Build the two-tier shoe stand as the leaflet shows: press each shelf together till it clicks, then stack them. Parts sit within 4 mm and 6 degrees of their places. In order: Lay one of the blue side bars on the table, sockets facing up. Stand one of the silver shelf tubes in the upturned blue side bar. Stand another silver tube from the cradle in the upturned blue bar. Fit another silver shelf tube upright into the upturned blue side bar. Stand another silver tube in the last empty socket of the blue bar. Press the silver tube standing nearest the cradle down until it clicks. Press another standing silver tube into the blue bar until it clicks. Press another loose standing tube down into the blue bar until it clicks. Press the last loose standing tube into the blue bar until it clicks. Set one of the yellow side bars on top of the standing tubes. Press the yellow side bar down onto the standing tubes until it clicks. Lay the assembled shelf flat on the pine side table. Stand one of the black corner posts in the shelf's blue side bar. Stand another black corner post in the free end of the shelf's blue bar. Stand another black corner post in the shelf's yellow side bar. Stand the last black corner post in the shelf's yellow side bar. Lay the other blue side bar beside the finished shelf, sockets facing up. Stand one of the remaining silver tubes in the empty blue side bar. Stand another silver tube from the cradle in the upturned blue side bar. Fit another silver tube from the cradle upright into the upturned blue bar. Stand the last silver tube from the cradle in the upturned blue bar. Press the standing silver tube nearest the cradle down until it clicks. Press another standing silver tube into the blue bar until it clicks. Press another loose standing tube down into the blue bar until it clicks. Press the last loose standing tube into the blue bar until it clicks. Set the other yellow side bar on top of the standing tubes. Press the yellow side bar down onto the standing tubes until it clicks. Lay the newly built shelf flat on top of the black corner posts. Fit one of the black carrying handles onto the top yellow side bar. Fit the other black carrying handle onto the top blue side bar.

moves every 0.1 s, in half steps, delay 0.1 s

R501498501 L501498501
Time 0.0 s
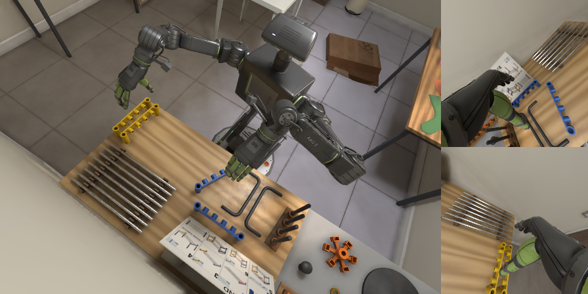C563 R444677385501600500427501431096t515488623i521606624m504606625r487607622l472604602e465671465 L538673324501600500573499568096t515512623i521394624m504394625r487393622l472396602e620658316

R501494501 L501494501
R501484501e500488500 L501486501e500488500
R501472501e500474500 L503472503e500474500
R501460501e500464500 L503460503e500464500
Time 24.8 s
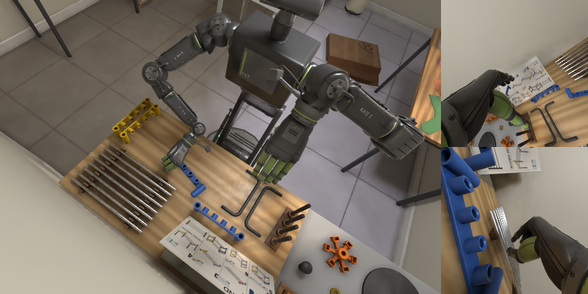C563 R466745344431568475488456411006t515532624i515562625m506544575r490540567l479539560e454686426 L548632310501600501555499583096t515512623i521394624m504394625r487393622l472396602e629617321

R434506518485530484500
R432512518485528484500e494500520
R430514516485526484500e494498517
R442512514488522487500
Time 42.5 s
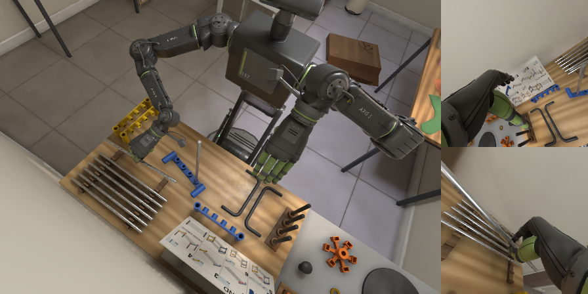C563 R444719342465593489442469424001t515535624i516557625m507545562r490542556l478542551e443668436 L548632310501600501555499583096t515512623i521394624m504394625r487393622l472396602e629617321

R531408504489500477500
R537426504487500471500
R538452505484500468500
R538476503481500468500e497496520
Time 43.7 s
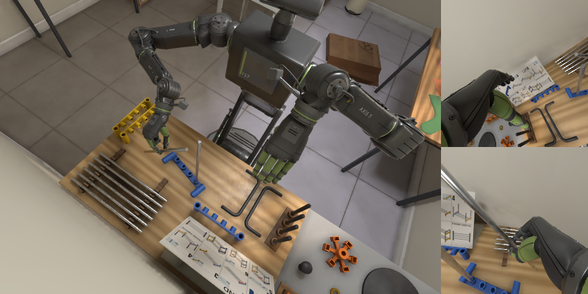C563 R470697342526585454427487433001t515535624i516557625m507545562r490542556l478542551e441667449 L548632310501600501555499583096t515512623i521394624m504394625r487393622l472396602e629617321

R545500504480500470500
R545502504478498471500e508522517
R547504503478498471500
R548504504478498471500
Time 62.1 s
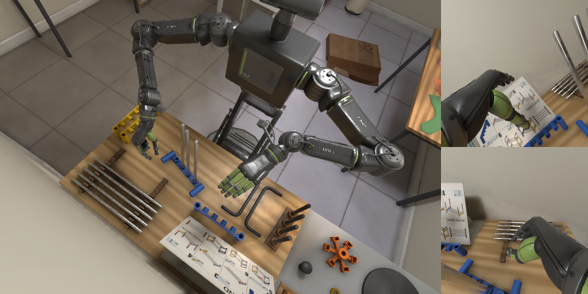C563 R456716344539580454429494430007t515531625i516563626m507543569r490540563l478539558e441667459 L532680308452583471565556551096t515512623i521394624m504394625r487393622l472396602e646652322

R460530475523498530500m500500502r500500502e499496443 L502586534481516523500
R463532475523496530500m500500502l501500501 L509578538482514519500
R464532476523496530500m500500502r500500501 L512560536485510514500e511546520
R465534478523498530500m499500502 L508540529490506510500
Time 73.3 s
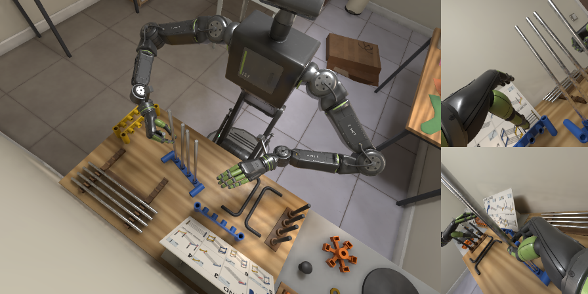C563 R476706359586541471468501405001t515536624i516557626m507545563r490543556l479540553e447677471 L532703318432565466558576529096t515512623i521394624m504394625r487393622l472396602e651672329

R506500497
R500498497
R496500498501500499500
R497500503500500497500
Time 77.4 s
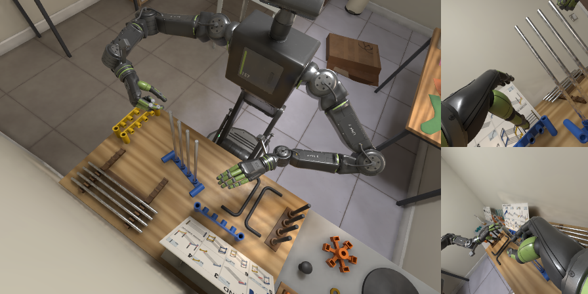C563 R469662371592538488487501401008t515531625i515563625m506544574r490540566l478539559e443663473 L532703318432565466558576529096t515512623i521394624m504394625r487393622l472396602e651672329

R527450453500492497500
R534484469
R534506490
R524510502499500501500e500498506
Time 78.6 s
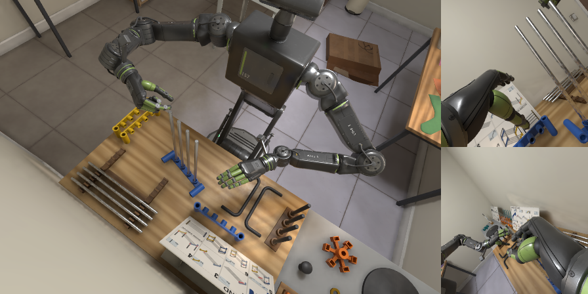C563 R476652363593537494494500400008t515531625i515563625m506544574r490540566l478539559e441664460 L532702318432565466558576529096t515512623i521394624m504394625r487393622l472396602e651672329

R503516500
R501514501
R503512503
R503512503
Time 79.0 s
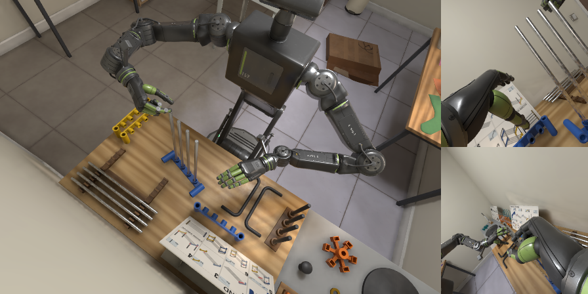C563 R476656363593537494494500400008t515531625i515563625m506544574r490540566l478539559e441665461 L532703318432565466558576529096t515512623i521394624m504394625r487393622l472396602e651672329

R503516503
R500520503
R500524503
Ri498501501
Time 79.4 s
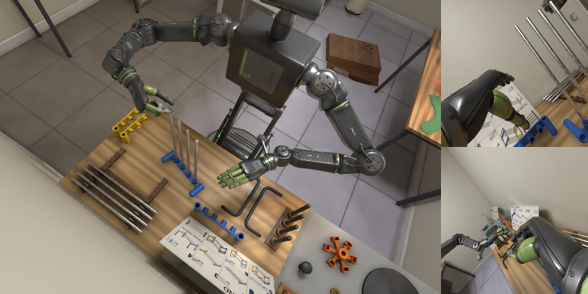C563 R477657363593536493493499400007t515531625i517562625m506544574r490540566l478539559e441666462 L532702318432565466558576529096t515512623i521394624m504394625r487393622l472396602e651672329

Ri498501501
Ri497501501
Ri496502500
hold
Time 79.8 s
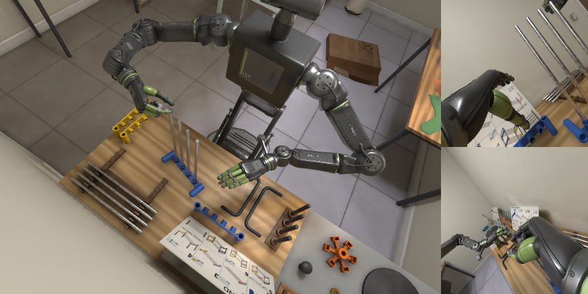C563 R477658363593536493493498400007t515531625i517562626m506544574r490540566l478539559e441666462 L532702318432565466558576529096t515512623i521394624m504394625r487393622l472396602e651672329

hold
R501524504
R501526504i496502500
R500528503
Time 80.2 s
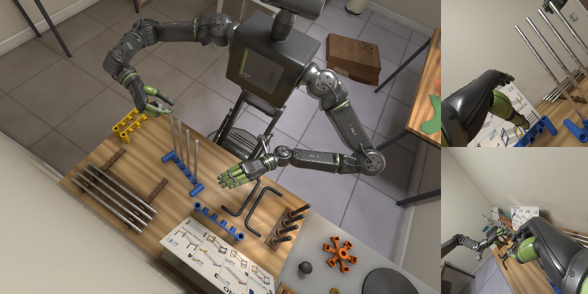C563 R477658363593536493493498400008t515531625i517562625m506544574r490540566l478539559e441666462 L532702318432565466558576529096t515512623i521394624m504394625r487393622l472396602e651672329

R500530503i495502500
hold
hold
Ri494502500
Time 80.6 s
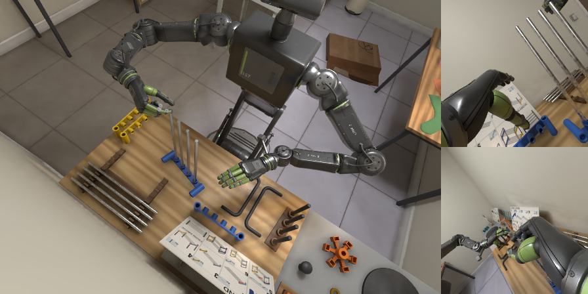C563 R477658363593536492493497400008t515531625i516562625m506544574r490540566l478539559e441667462 L532702319432565466558576529096t515512623i521394624m504394625r487393622l472396602e651672329

hold
hold
hold
hold
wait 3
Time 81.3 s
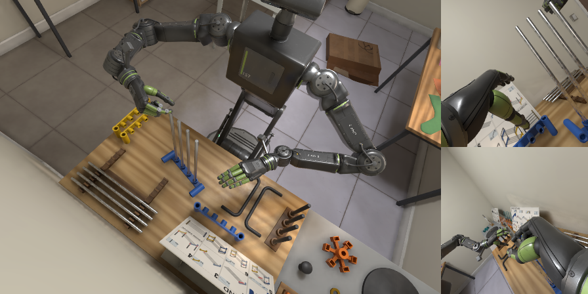C563 R477658363593536492493496400008t515531625i516562625m506544574r490540566l478539559e441667462 L532702319432565466558576529096t515512623i521394624m504394625r487393622l472396602e651672329

R499510501i494502500
R499488501
R499476501
R503470497i496501500
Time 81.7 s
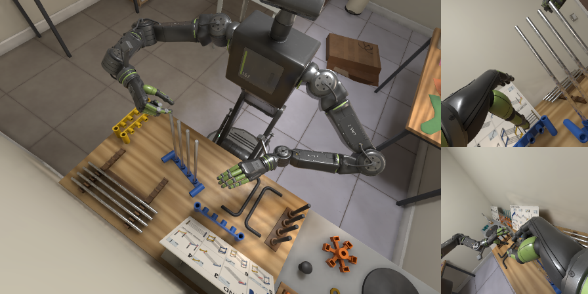C563 R476656363593537494493499400009t515531625i515564626m506544574r490540566l478539559e441666461 L532703318432565466558576529096t515512623i521394624m504394625r487393622l472396602e651672329

R519476485i499498500
R535486470i500498499
R539498463t500501500
R534508466
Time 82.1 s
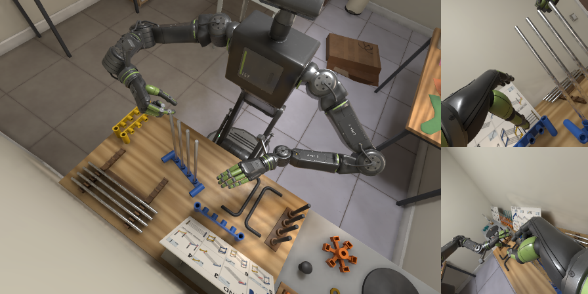C563 R481652358593537494494500400008t515530625i515563626m506544574r490540566l478539559e441665456 L532702319432565466558576529096t515512623i521394624m504394625r487393622l472396602e651672329

R518514481e501502483
R507518496500500500500
R501516504
R501514504
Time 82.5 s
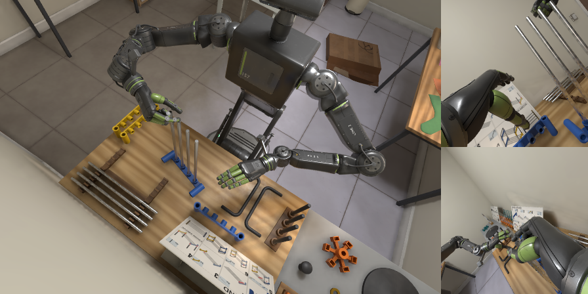C563 R484656354593537495494500400007t515531625i515563625m506544574r490540566l478539559e441666452 L532703318432565466558576529096t515512623i521394624m504394625r487393622l472396602e651672329

R500512503
R503514503
R503520503
R500524503
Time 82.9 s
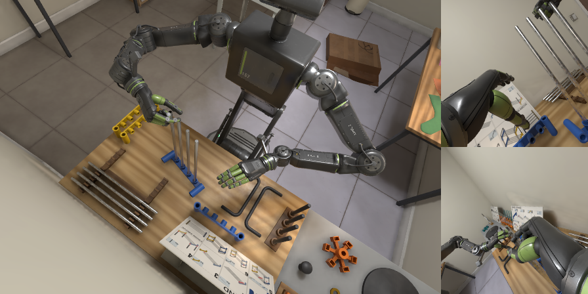C563 R484657354593537494494499400006t515531625i516560625m506544574r490540566l478539559e441667453 L532702319432565466558576529096t515512623i521394624m504394625r487393622l472396602e651672329

R500524503
Ri497506502
Ri497507502
Ri497508502
Ri496508502
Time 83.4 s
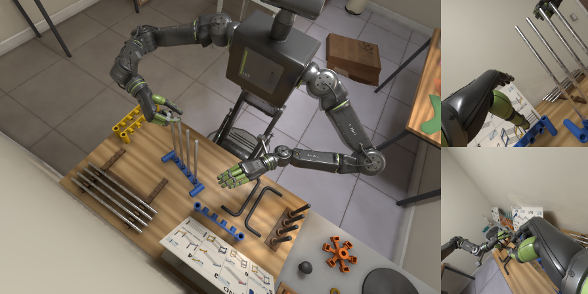C563 R484658354593536493493498400005t515531625i517559625m506544574r490540566l478539559e441668453 L532702319432565466558576529096t515512623i521394624m504394625r487393622l472396602e651672329

R501524501i496508502
R501528501i495508502
R501530501i495508501
R501532501
hold
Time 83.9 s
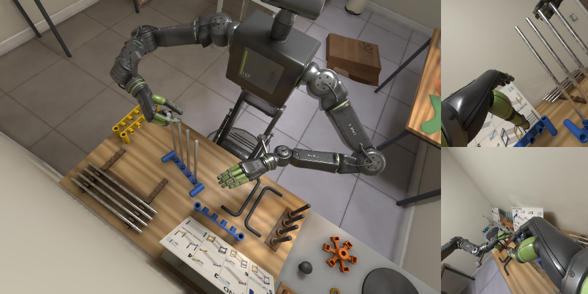C563 R484658354593536493493497400007t515531625i517563626m506544574r490540566l478539559e441668453 L532702319432565466558576529096t515512623i521394624m504394625r487393622l472396602e651672329

hold
R500508500i494505501
R500486497
R500476497i495504500
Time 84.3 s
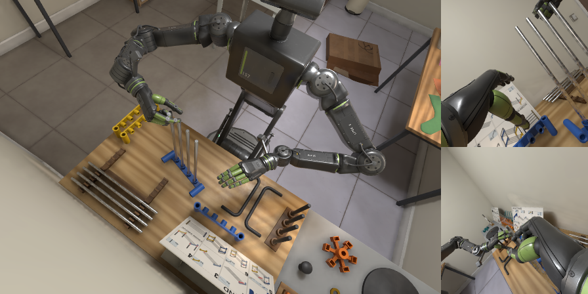C563 R484657354593537494494498400008t515531625i515565626m506544574r490540566l478539559e441668453 L532702319432565466558576529096t515512623i521394624m504394625r487393622l472396602e651672329

R503470497
R519476485i500496499
R535486470
R539498463i501496499
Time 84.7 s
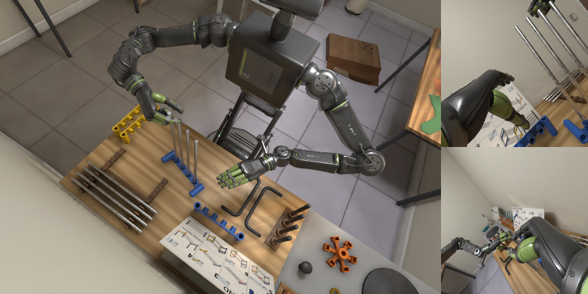C563 R486653351593537494494500400009t515531625i515566626m506544574r490540566l478539559e441666450 L532702318432565466558576529096t515512623i521394624m504394625r487393622l472396602e651672329

R534508466e504500466
R518514481
R504518496
R501518504
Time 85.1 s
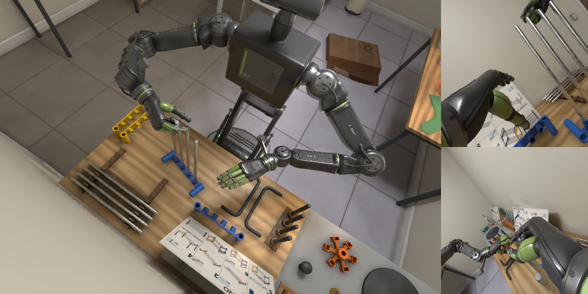C563 R492655345593537495494501400007t515531625i516563625m506544574r490540566l478539559e441666443 L532703318432565466558576529096t515512623i521394624m504394625r487393622l472396602e651672329

R501512504
R501512504
R500518503i499500500
R500524503
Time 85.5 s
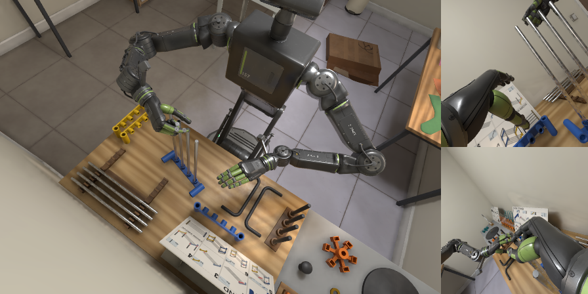C563 R492657346593537494494500400007t515531625i517562625m506544574r490540566l478539559e442668444 L532702319432565466558576529096t515512623i521394624m504394625r487393622l472396602e651672329

R501528504
R501528504
hold
Ri496501500
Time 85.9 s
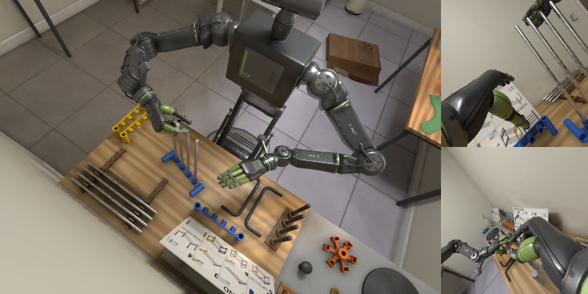C563 R492658346593536493493498400007t515531625i517562625m506544574r490540566l478539559e442669444 L532702318432565466558576529096t515512623i521394624m504394625r487393622l472396602e651672329

hold
hold
R500528503
R500530503i496500500
R500532506
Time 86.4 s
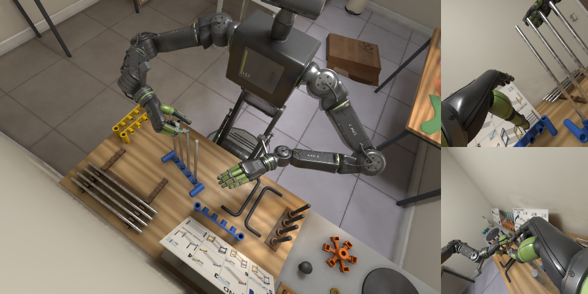C563 R492658345593536493493497400007t515531625i517562625m506544574r490540566l478539559e442669444 L532702318432565466558576529096t515512623i521394624m504394625r487393622l472396602e651672329

R500534506
Ri495500500
R500536503
hold
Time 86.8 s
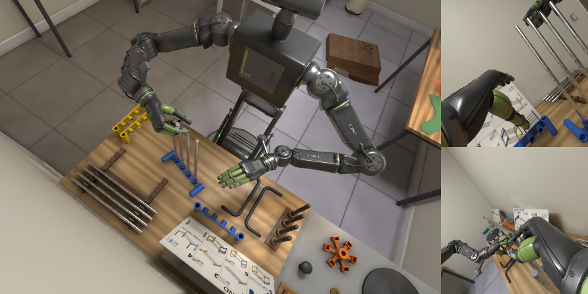C563 R492658346593536492493497400007t515531625i517563626m506544574r490540566l478539559e442670444 L532702319432565466558576529096t515512623i521394624m504394625r487393622l472396602e651672329

Ri494500500
R498536504
Ri494501500
R498534504
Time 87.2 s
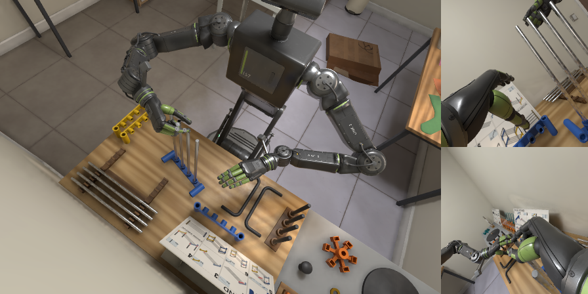C563 R492658345593535492493496400006t515531625i516562626m506544574r490540566l478539559e442670444 L532702319432565466558576529096t515512623i521394624m504394625r487393622l472396602e651672329

R497514503
R497492500
R499478501i495501499
R503470500
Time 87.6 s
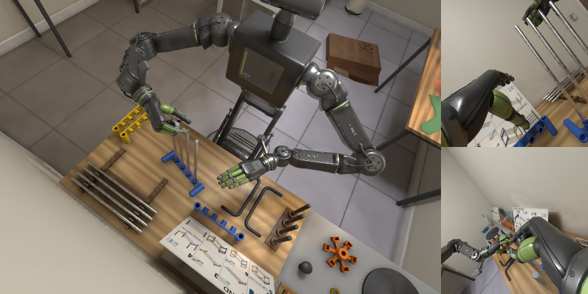C563 R492656345593537494494500400007t515531625i515563626m506544574r490540566l478539559e442668443 L532703318432565466558576529096t515512623i521394624m504394625r487393622l472396602e651672329

R519474488i498500499
R533484471i500499500e503486462
R537498463i500499500
R532508464
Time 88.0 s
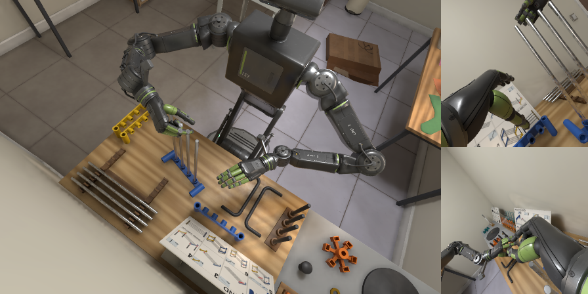C563 R496652341593537494494500400007t515531625i515563626m506544574r490540566l478539559e442665439 L532702319432565466558576529096t515512623i521394624m504394625r487393622l472396602e651672329

R520514481
R507516496
R500518503
R500514506
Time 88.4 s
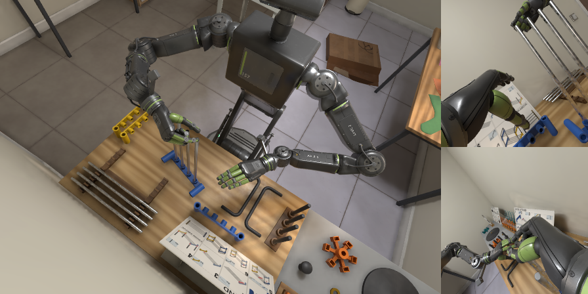C563 R500656337593537495494501400007t515531625i515563626m506544574r490540566l478539559e443667434 L532702318432565466558576529096t515512623i521394624m504394625r487393622l472396602e651672329

R500514506
R500516503
R500522503
R500528503
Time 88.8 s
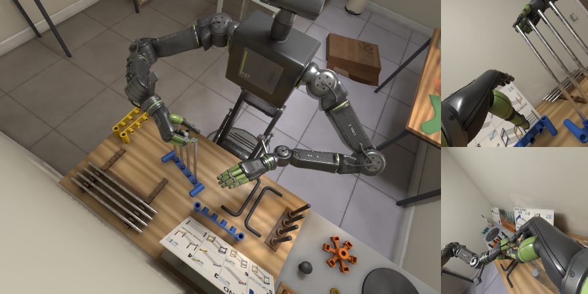C563 R499658337593537494493499400005t515531625i516559625m506544574r490540566l478539559e443668435 L532702319432565466558576529096t515512623i521394624m504394625r487393622l472396602e651672329

R500528503i498505501
Ri497507501
Ri497508502
Ri496509502
Ri496509502
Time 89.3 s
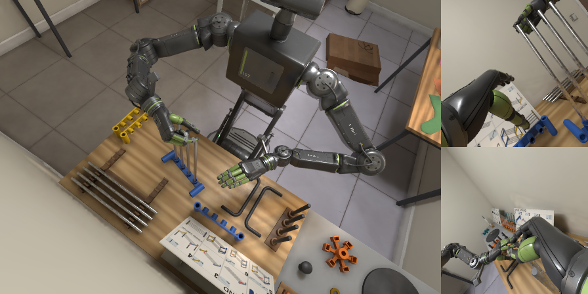C563 R499658337593536493493498400005t515532625i517559624m506544574r490540566l478539559e444669435 L532702319432565466558576529096t515512623i521394624m504394625r487393622l472396602e651672329

R501528501i496509502
R501532501
R501534501i495507501
R500536503
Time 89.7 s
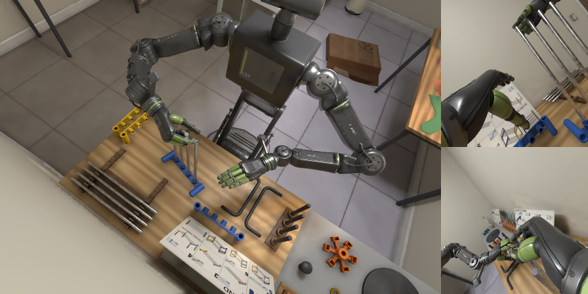C563 R500658337593536493493497400007t515532625i517563626m506544574r490540566l478539559e444670435 L532702319432565466558576529096t515512623i521394624m504394625r487393622l472396602e651672329

hold
R500538500
hold
Ri494504501
R500534500
R500512500i493503500
